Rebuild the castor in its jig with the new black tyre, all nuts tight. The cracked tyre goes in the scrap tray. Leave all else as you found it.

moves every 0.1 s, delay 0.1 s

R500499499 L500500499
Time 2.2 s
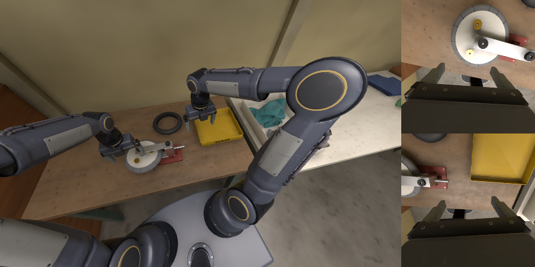C554 R498620350500600500592500538110e551533299 L418635319500600500593500538110e414535252

B502505499
B506515498
B510525497
B510526497
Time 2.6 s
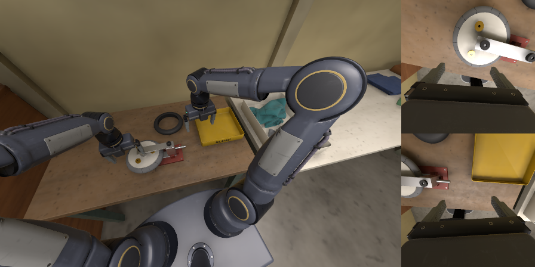C554 R497620350500600500592500538110e550533300 L418635319500600500593501538110e413535253

B506517498
hold
L506497499
hold
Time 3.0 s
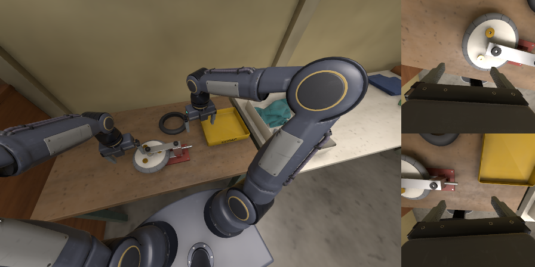C554 R498619350500600500592500538110e552533299 L419636319500600500593500538110e414535253

hold
hold
hold
hold
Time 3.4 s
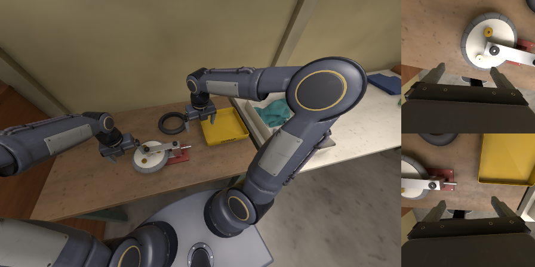C554 R498619350500600500592500538110e552533299 L418635319500600500593500538110e414535253

R491501497500506500460 L496497490500498500500
R478503494500514500460 L491494479501496500500
R461505490500525500460 L484491464501493500500
R448508487500534500460 L479489452500491500500
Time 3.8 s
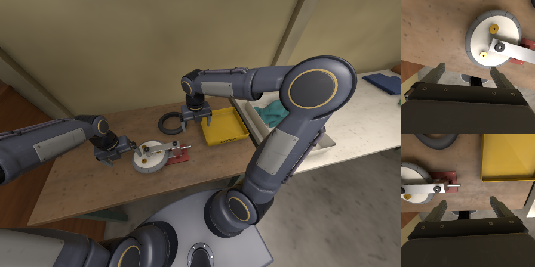C554 R489621348500600500598500519090e546534303 L415633311500600500590500543110e414533244

R437510484500539500460 L474487444500489500500
R435510484501541500460 L473486441500489500500
R435510484501543500500 L473486440499489500500
R434511484500544501500 L474487440499489500500
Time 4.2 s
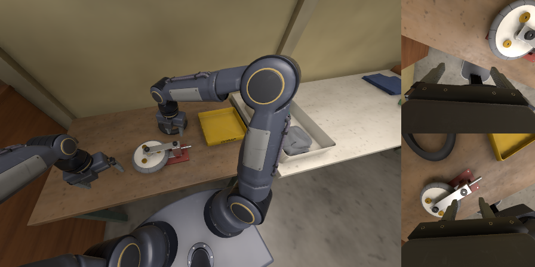C554 R462625342501600500592499461036e526536308 L404628287500600501582500557110e418532219

R434513484500543501500 L475492444500489500500
R437515485501541501500 L478499450500490500500
R448521487501535501500 L485508464499493500500
R462525491500526501500 L492513480
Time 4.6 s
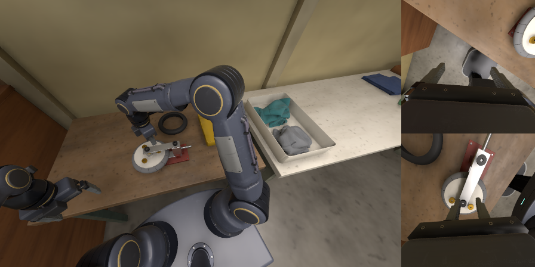C553 R439631336501600500560500420036e507541308 L395627268500600501574499567110e424535204

R479524496500515501500 L497510492499499501500
R494518499500506501500
R501508500
R502502500
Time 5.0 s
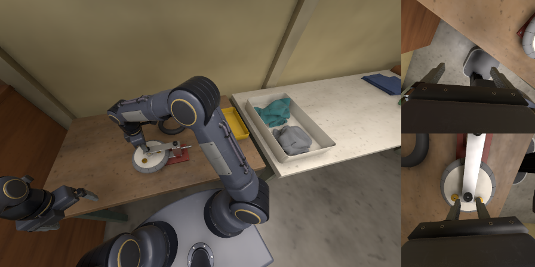C554 R431640334500600500544500410036e496547307 L394630265500600500573500568110e426535203

hold
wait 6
R502499499 L502499499
hold
R502499499
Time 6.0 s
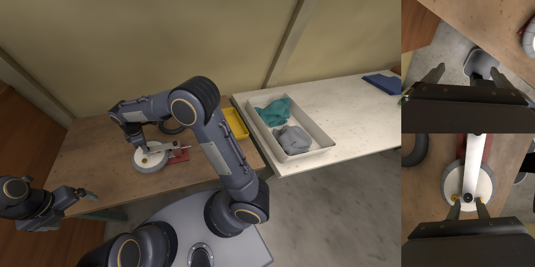C554 R431640334500600500544500410036e496547307 L394630265500600500573500568110e426535203

hold
hold
R502504500
R502509500
R502513500
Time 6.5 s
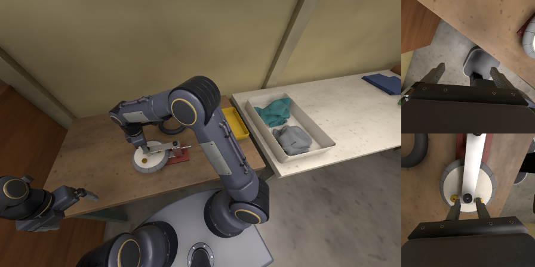C554 R431642334500600500544500410036e495547308 L394630265500600500573500568110e426535203

R501512500
R501510500
R502507500
hold
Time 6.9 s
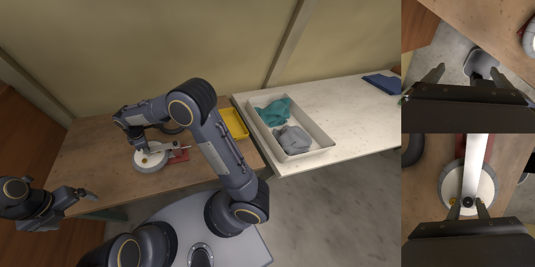C554 R431646335500600500544500410036e494548308 L394630265500600500573500568110e426535203

hold
R501499499
hold
hold
hold
R501499500500500500464
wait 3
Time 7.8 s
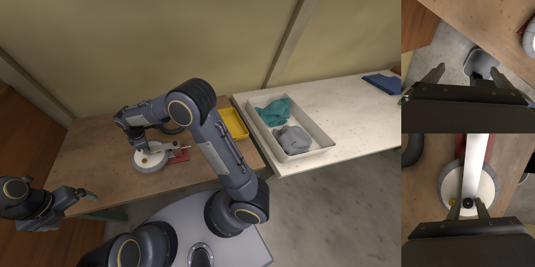C554 R431647335500600500544500410036e494549308 L394630265500600500573500568110e426535203

hold
hold
hold
R501500499500499500500
R501500499500495500500
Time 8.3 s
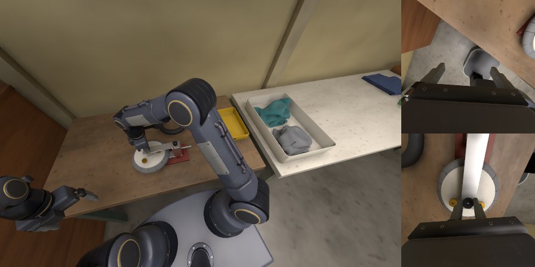C554 R431647335500600500544500410024e494549308 L394630265500600500573500568110e426535203

R501500499500488500500
R501500499500475500500
R501500499500459500500
R502500499500447500500e510505517
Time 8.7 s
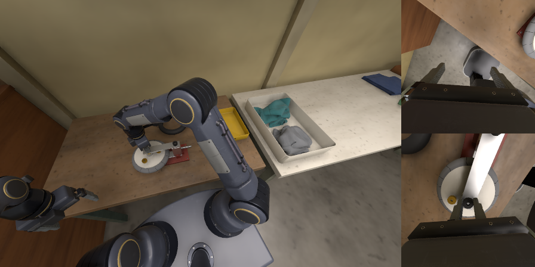C554 R431647335500600500573500432024e495550311 L394630265500600500573500568110e426535203

R502500499500443501500
R502500499500443501500
R502500499500442500500
R502500499500443500500
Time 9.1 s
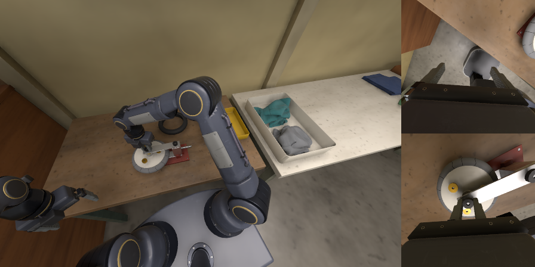C554 R431647335500600500600500498024e498551316 L394630264500600500573500568110e426535203

R502500499500443500500
R502500499499443500500e508510518
R502500499499443500500
R502500499499442500500
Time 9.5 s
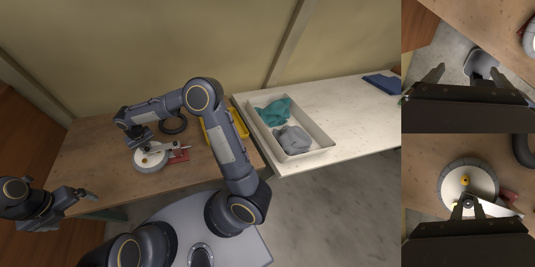C554 R431647335500600500561500579024e502556324 L394630264500600500573500568110e426535203

R502500499500441500500
R503500499500443500500
R503500499499443500500
R503500499500443500500e506514515
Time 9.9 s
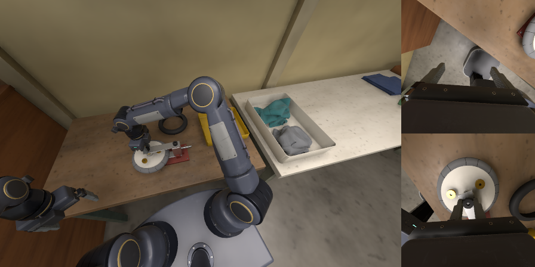C554 R431647335500600500482500598024e504559329 L394630264500600500573500568110e426535203

R503500499500442500500
R503500500499443499500
R502500500500443499500
R502500500500443500500
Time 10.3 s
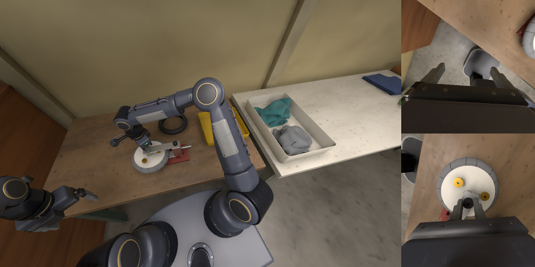C554 R431646334500600500414500551024e506564335 L394630264500600500573500568110e426535203

R502500500500443500500
R502500500500442500500e503514511
R502500500500443500500
R502500500500443499500
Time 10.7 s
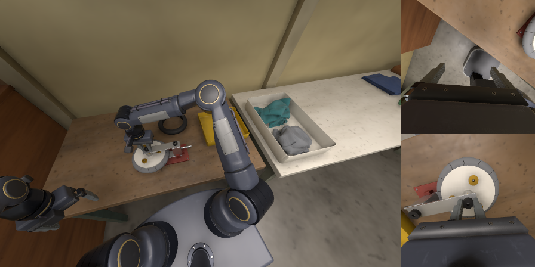C554 R431646334500600500404500471024e508570339 L394630265500600500573500568110e426535203

R502500500500443500500
R502500500500455500500e501511507
R502500500500477500500
L502499500
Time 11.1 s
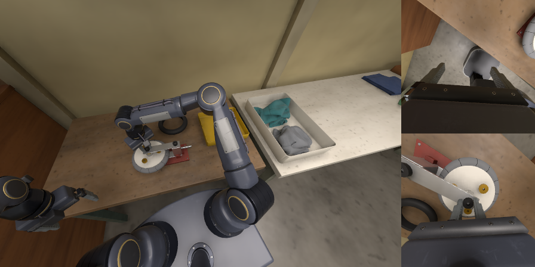C554 R431647334500600500439500421024e508573341 L394630264500600500573500568110e426535203

hold
hold
hold
R501500500500502500512
R501500500500504500500
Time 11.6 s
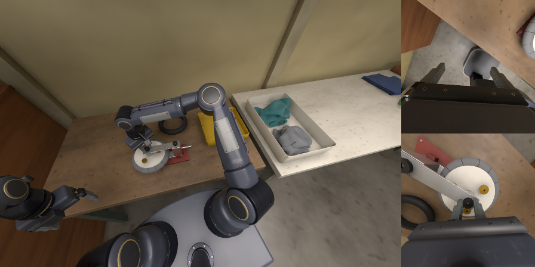C554 R431647335500600500439500421024e508573341 L394630265500600500573500568110e426535203

R501500500500509500500
R501500500500516499500
R501500500500532500500
R501498499500548500500e499491494
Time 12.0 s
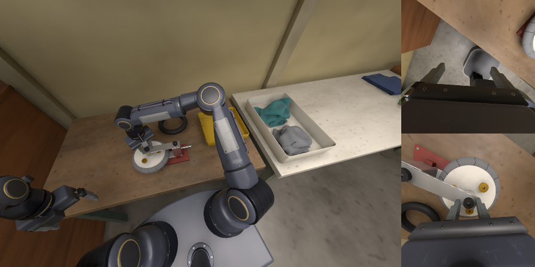C554 R431647335500600500420500440036e508572340 L394630265500600500573500568110e426535203

R501498499500555500500
R501499499500557500500
R501499499501556500500
R501500499500556500500e497490492
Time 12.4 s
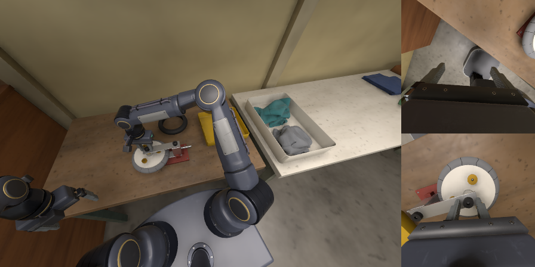C554 R431646335500600500400500508036e507568337 L394630265500600500573500568110e426535203

R501499499500557500500
R502499500500557500500
R501499499500556500500
R501499499500558500500e496491490
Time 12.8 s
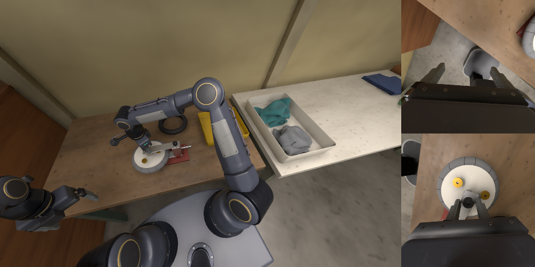C554 R431647335500600500438500579036e506563333 L394630265500600500573500568110e426535203

R500499499500558500500
R501499500500557500500
R501499500500558500500
R501499499500558500500
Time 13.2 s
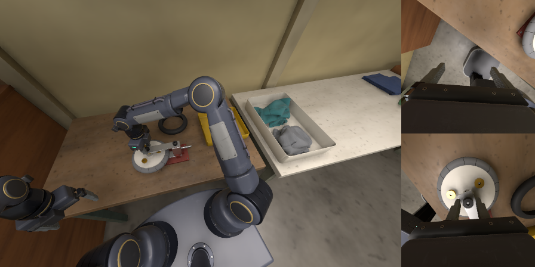C554 R431646335500600500528500596036e503557327 L394630265500600500573500568110e426535203

R501499499500557500500
R501499499500556500500e495492489
R501500500500556500500
R502500500500558500500
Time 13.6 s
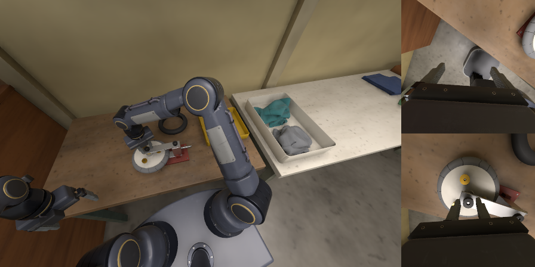C554 R431647335500600500590500544036e500554322 L394630265500600500573500568110e426535203

R502499499500557500500
R501499499501556500500
R501499500501557500500
R501499500500558500500
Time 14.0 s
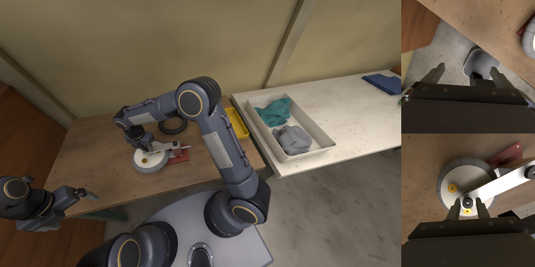C554 R431647335500600500596500474036e498551316 L394630265500600500573500568110e426535203

R501499499500558501500e493496487
R501499499500552500500
R501499499500534500500
hold
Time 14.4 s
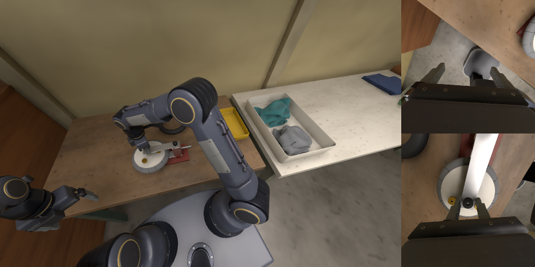C554 R431646335500600500550500413036e495549310 L394630265500600500573500568110e426535203

hold
R502500500500500500500
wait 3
R501499500500499500464
R501499500500497500500
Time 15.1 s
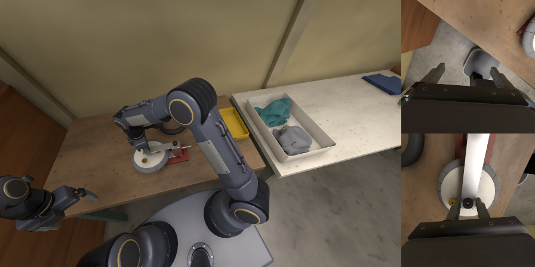C554 R431647335500600500545500411036e494549309 L394630265500600500573500568110e426535203

R501499499500492500500
R501499499500484500500
R501499499500467501500
R502499500500451501500
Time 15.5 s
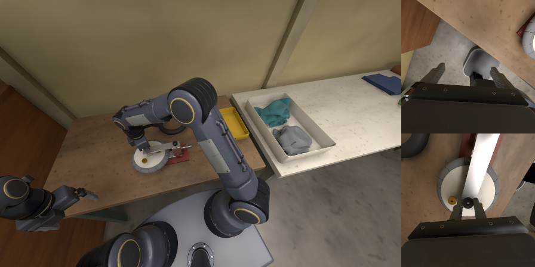C554 R431647335500600500567500426025e495549311 L394630265500600500573500568110e426535203

R502499499500444500500
R501499500500443500500
R501499499500442500500
R501499499500442500500e509508518
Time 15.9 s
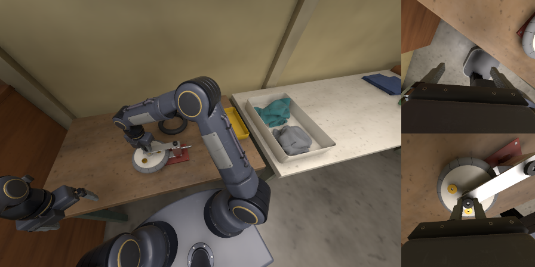C554 R431647335500600500600500500025e498552317 L394630265500600500573500568110e426535203

R501499499500444500500
R501499500500444500500
R501499500499443500500
R501499499499441500500
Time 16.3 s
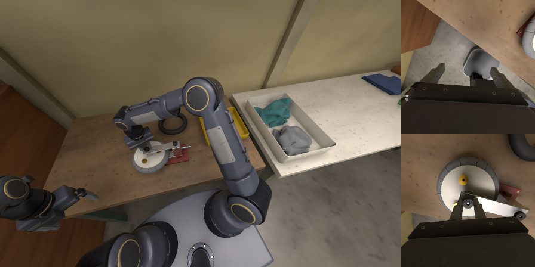C554 R431647335500600500567500574025e502555324 L394630265500600500573500568110e426535203

R501499499500443500500
R501499499500443500500
R501499499500443500500e506513515
R501499499500442500500
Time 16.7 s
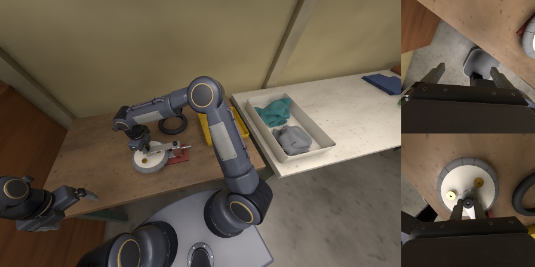C554 R431647335500600500501500600025e503558328 L394630265500600500573500568110e426535203

R501499499499442500500
R501499499500444500500
R501499499500443500500
R501499499499442500500
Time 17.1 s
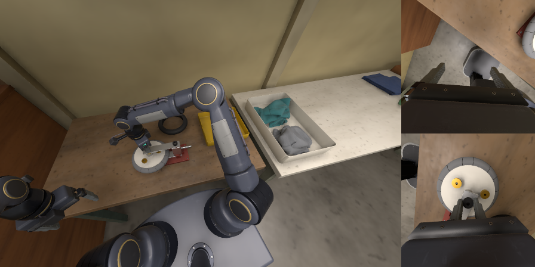C554 R431646335500600501420500560025e506564334 L394630265500600500573500568110e426535203

R501499499500442500500e503514512
R501499499500443500500
R501499499500443499500
R501499499500442499500
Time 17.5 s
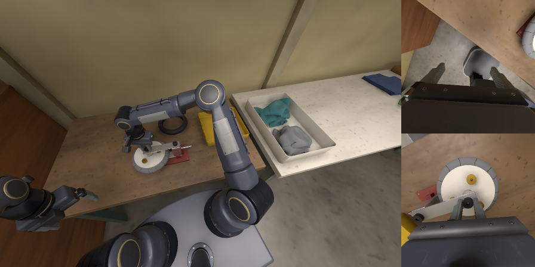C554 R431647334500600500402500480025e507569338 L394630265500600500573500568110e426535203

R501499499500442499500e502514509
R502499499500447500500
R502499499500467500500
R502499499500486499500
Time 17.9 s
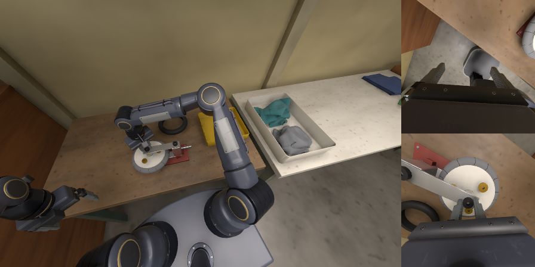C554 R431647334500600500436500423025e508573341 L394630264500600500573500568110e426535203

hold
hold
hold
R501499499500502500511
R501499499500504500500
